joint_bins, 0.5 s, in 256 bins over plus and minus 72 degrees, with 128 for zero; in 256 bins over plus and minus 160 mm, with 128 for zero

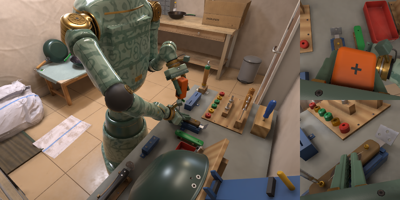R joints 70 18 -126 89 -35 -35 -50, 435 49 68, 47 74 -48, 85 -53 0, 6. L joints 6 1 -36 134 131 118 -28, 389 52 223, 60 -21 -77, -35 -94 -2, 42. Torso joints 357. Base. Camera 667 -634 700, -46 66 -60, 82 57 0

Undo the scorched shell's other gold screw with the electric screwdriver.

128 128 128 128 128 128 128 18 128 128 128 128 128 128 128 74 128 128 128 128
